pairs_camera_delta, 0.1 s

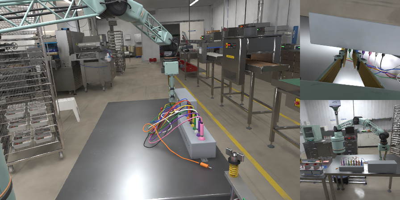R 142 -12 1376, 6 96 28, 4 28 -96, 23. Base. Camera 473, -6 -96 -27

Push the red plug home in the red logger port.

position x=-15 y=-45 z=-25 rotation rx=-0.2 ry=+0.0 rz=+0.1 | base forward=+0 left=+0 turn_left=+0.0
